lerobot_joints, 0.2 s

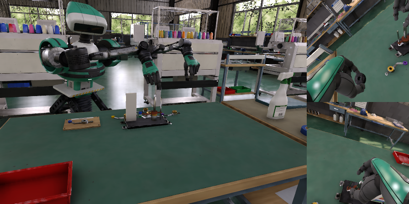R joints 103 14 -83 85 50 -99 121, 615 13 193, 26 23 -94, 66 -75 -1, 26, tips 15 19 124, 15 76 125, 6 44 74, -10 40 66, -22 39 59. L joints 101 47 -75 68 94 -69 -16, 667 259 205, 0 0 -100, -81 59 0, 15, tips 15 -26 124, 16 -68 125, 7 -45 63, -10 -43 56, -22 -42 51. Torso joints 199. Base. Camera 1130 -818 428, -52 79 -31, 83 56 3
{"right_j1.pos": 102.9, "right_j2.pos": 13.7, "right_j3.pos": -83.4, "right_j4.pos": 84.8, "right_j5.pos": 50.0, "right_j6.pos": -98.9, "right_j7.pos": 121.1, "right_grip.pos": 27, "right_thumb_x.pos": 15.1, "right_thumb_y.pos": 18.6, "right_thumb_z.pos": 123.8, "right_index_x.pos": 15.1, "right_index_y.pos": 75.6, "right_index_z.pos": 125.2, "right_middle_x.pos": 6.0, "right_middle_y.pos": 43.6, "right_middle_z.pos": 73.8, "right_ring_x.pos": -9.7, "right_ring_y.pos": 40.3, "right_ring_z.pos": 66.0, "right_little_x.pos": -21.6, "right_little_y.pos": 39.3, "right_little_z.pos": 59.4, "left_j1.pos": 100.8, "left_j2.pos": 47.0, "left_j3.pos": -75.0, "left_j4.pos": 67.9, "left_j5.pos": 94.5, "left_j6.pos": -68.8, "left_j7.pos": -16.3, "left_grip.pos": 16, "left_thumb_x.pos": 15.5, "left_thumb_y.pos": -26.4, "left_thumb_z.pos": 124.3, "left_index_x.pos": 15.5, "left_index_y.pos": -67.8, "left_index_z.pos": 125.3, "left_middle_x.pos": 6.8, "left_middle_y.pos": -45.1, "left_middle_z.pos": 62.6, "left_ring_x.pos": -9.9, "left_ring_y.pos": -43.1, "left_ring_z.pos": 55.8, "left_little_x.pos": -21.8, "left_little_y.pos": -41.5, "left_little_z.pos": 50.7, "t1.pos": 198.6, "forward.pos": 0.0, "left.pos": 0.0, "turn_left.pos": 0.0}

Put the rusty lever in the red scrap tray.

{"right_j1.pos": 101.0, "right_j2.pos": 17.4, "right_j3.pos": -84.2, "right_j4.pos": 88.5, "right_j5.pos": 49.1, "right_j6.pos": -100.3, "right_j7.pos": 124.0, "right_grip.pos": 27, "right_thumb_x.pos": 15.2, "right_thumb_y.pos": 19.3, "right_thumb_z.pos": 123.8, "right_index_x.pos": 15.1, "right_index_y.pos": 74.7, "right_index_z.pos": 125.2, "right_middle_x.pos": 6.0, "right_middle_y.pos": 43.4, "right_middle_z.pos": 73.6, "right_ring_x.pos": -9.8, "right_ring_y.pos": 40.5, "right_ring_z.pos": 65.5, "right_little_x.pos": -21.4, "right_little_y.pos": 39.3, "right_little_z.pos": 59.5, "left_j1.pos": 100.8, "left_j2.pos": 46.9, "left_j3.pos": -75.0, "left_j4.pos": 67.7, "left_j5.pos": 94.5, "left_j6.pos": -68.7, "left_j7.pos": -16.5, "left_grip.pos": 0, "left_thumb_x.pos": 16.1, "left_thumb_y.pos": -39.9, "left_thumb_z.pos": 121.1, "left_index_x.pos": 17.7, "left_index_y.pos": -53.4, "left_index_z.pos": 121.1, "left_middle_x.pos": 6.8, "left_middle_y.pos": -45.1, "left_middle_z.pos": 62.5, "left_ring_x.pos": -10.0, "left_ring_y.pos": -43.3, "left_ring_z.pos": 55.8, "left_little_x.pos": -21.4, "left_little_y.pos": -41.5, "left_little_z.pos": 50.6, "t1.pos": 198.5, "forward.pos": 0.0, "left.pos": 0.0, "turn_left.pos": 0.0}
